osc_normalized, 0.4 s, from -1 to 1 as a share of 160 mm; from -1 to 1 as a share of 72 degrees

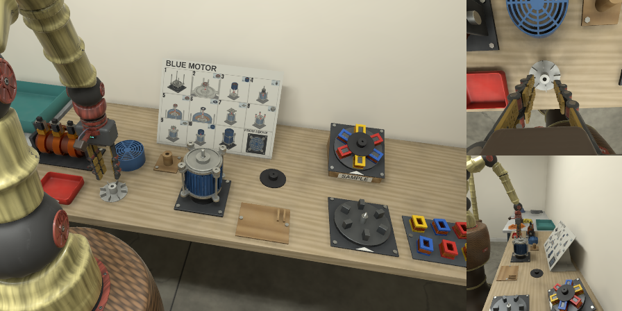R 383 270 887, 0 0 -100, 37 -93 0, 37. Base. Camera -72 -399 1614, 66 36 -66, 51 -86 4

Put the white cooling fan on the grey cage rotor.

[-0.008, -0.006, -0.128, -0.001, 0.001, -0.160, 0.43, 0.000, 0.000, 0.000]
